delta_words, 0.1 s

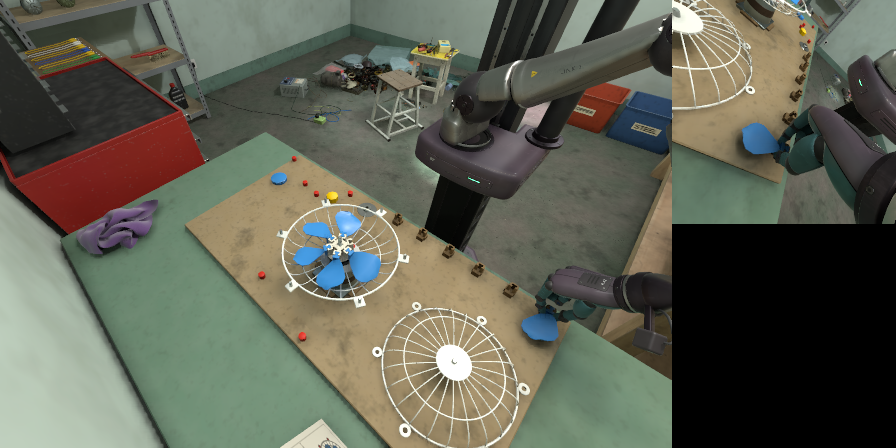R 404 584 264, 0 100 0, -67 0 74, 1, tips 15 33 124, 17 56 124, 7 44 66, -10 40 59, -21 40 53. Base. Camera 626, -2 76 65, 100 3 0

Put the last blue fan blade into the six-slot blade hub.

R right 1 up 2 away 1 tipaway 0 close 1t504529487i505473485m500500498r500501499l500501498 B500500500
